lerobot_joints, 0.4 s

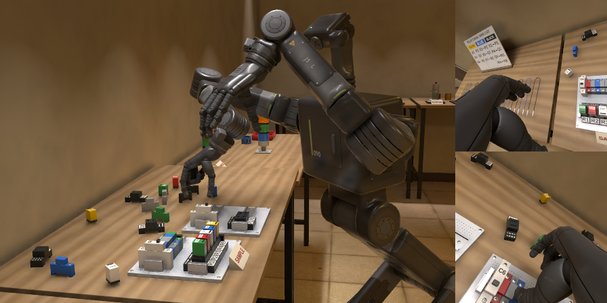R joints 121 36 -114 130 65 -86 132, 437 -132 99, 8 14 -99, 84 -55 -1, 35, tips 15 12 125, 15 80 126, 7 45 69, -10 41 61, -21 39 55. L joints 104 45 -50 103 73 -111 48, 485 233 338, 0 0 -100, -100 0 0, 96, tips 15 12 123, 21 -106 124, 4 -106 125, -13 -107 122, -28 -104 102. Torso joints 224. Base. Camera 901 1178 502, -39 -90 -20, -92 40 -3
{"right_j1.pos": 120.6, "right_j2.pos": 35.7, "right_j3.pos": -113.9, "right_j4.pos": 129.7, "right_j5.pos": 64.9, "right_j6.pos": -86.0, "right_j7.pos": 131.7, "right_grip.pos": 37, "right_thumb_x.pos": 14.7, "right_thumb_y.pos": 12.0, "right_thumb_z.pos": 124.8, "right_index_x.pos": 14.6, "right_index_y.pos": 79.8, "right_index_z.pos": 125.6, "right_middle_x.pos": 6.6, "right_middle_y.pos": 44.8, "right_middle_z.pos": 68.7, "right_ring_x.pos": -9.8, "right_ring_y.pos": 41.2, "right_ring_z.pos": 60.8, "right_little_x.pos": -21.2, "right_little_y.pos": 39.1, "right_little_z.pos": 55.5, "left_j1.pos": 104.2, "left_j2.pos": 45.1, "left_j3.pos": -50.3, "left_j4.pos": 102.9, "left_j5.pos": 73.4, "left_j6.pos": -111.3, "left_j7.pos": 47.8, "left_grip.pos": 100, "left_thumb_x.pos": 15.1, "left_thumb_y.pos": 12.0, "left_thumb_z.pos": 123.1, "left_index_x.pos": 21.1, "left_index_y.pos": -105.7, "left_index_z.pos": 124.2, "left_middle_x.pos": 4.0, "left_middle_y.pos": -106.2, "left_middle_z.pos": 125.3, "left_ring_x.pos": -12.5, "left_ring_y.pos": -106.9, "left_ring_z.pos": 121.5, "left_little_x.pos": -28.1, "left_little_y.pos": -104.4, "left_little_z.pos": 102.2, "t1.pos": 224.4, "forward.pos": 0.0, "left.pos": 0.0, "turn_left.pos": 0.0}

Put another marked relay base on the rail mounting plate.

{"right_j1.pos": 120.4, "right_j2.pos": 34.4, "right_j3.pos": -116.1, "right_j4.pos": 108.9, "right_j5.pos": 66.9, "right_j6.pos": -72.5, "right_j7.pos": 99.6, "right_grip.pos": 39, "right_thumb_x.pos": 14.8, "right_thumb_y.pos": 10.8, "right_thumb_z.pos": 124.7, "right_index_x.pos": 14.4, "right_index_y.pos": 81.5, "right_index_z.pos": 125.5, "right_middle_x.pos": 6.6, "right_middle_y.pos": 43.8, "right_middle_z.pos": 73.7, "right_ring_x.pos": -9.8, "right_ring_y.pos": 40.2, "right_ring_z.pos": 65.8, "right_little_x.pos": -21.3, "right_little_y.pos": 39.1, "right_little_z.pos": 58.5, "left_j1.pos": 104.7, "left_j2.pos": 44.9, "left_j3.pos": -50.2, "left_j4.pos": 102.7, "left_j5.pos": 73.5, "left_j6.pos": -111.6, "left_j7.pos": 47.7, "left_grip.pos": 100, "left_thumb_x.pos": 15.1, "left_thumb_y.pos": 12.0, "left_thumb_z.pos": 123.1, "left_index_x.pos": 21.1, "left_index_y.pos": -105.7, "left_index_z.pos": 124.2, "left_middle_x.pos": 4.0, "left_middle_y.pos": -106.2, "left_middle_z.pos": 125.3, "left_ring_x.pos": -12.5, "left_ring_y.pos": -106.9, "left_ring_z.pos": 121.5, "left_little_x.pos": -28.1, "left_little_y.pos": -104.4, "left_little_z.pos": 102.2, "t1.pos": 222.1, "forward.pos": 0.0, "left.pos": 0.3, "turn_left.pos": 0.0}
